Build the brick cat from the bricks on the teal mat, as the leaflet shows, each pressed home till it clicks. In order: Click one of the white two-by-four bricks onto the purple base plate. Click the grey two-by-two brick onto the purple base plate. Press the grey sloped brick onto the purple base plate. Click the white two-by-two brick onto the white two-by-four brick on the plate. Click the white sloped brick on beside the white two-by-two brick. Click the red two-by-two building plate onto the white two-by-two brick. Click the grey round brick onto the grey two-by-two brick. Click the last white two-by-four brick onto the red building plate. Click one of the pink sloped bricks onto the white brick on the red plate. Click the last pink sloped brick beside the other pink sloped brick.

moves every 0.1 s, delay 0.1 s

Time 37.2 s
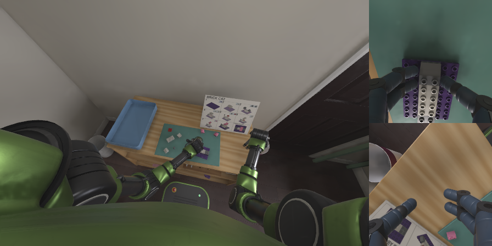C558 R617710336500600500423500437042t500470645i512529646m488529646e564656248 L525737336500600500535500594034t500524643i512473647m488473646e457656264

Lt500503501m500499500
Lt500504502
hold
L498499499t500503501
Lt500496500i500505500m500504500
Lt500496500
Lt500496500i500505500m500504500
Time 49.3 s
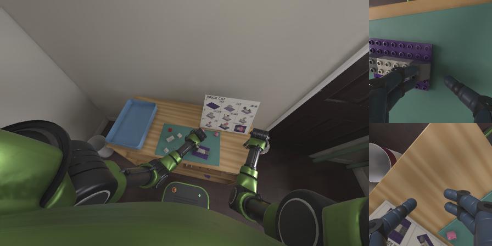C558 R617710336500600500423500437042t500470645i512529646m488529646e564656248 L518734339517598494408518534042t500529645i512471648m488470648e467653275

L500491498i500499500m500500499
L499481499i500500499m500501498
L489477509501505502500i500501498m500501498
L473481526502514504500i500501498
L457489543503522507500
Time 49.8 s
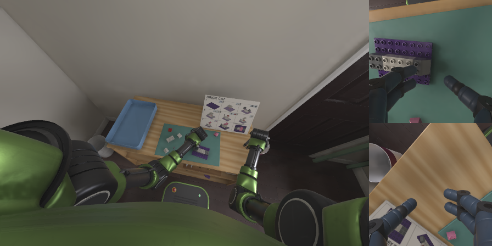C558 R617710336500600500423500437042t500470645i512529646m488529646e564656248 L516729340515599495408516536042t500529645i512471648m488471647e466653275

L446495554505528508500
L441497558506529509500
L440498557507529509500
L451506546506524507500
L468520529505516505500
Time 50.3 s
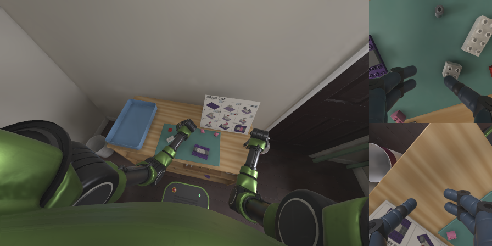C558 R617710336500600500423500437042t500470645i512529646m488529646e564656248 L495727361503600497426504567041t500529645i512471647m488471647e463653278

L485525513
L495519504502503501500
hold
hold
L499501499
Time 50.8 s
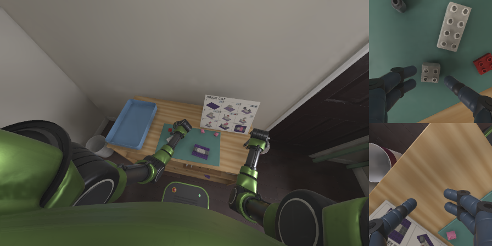C558 R617710336500600500423500437042t500470645i512529646m488529646e564656248 L490734366500600500433500575041t500529645i512471647m488471647e462653280

hold
L499501499
L500505499
L501510500500501500500
L501513500
L500513500
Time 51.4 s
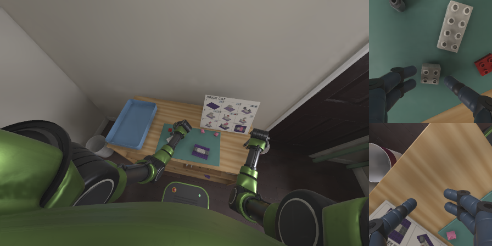C558 R617710336500600500423500437042t500470645i512529646m488529646e564656248 L490735366500600500434500575041t500529645i512471647m488471647e462653281

L500510499
L500507499t500497501i500504500m500504500
Lt500496501i500505500m500505500
Lt500496500i500505500m500505500
Lt500495500i500505500m500505500
